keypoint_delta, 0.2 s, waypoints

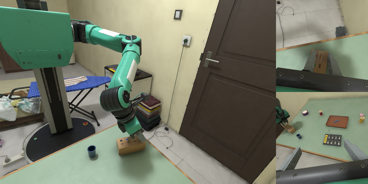R -453 219 269, 77 53 -35, -43 3 -90, 110. L 46 397 391, 47 86 16, 34 -1 -94, 30. Camera 463, 4 46 89, 100 -9 0

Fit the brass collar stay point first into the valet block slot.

R500500500500499501500499501 L500499500501501496498501504
